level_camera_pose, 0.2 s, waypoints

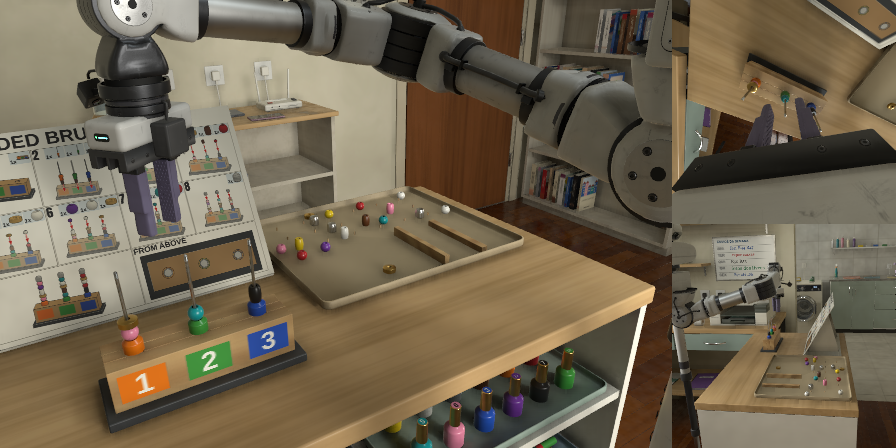R -208 219 550, 0 100 2, 38 -2 93, 31. Base. Camera 426, -1 39 92, 100 3 0
R448555388500600502538498593031 B500500500

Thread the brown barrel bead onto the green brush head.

R462556409501600503554497584025
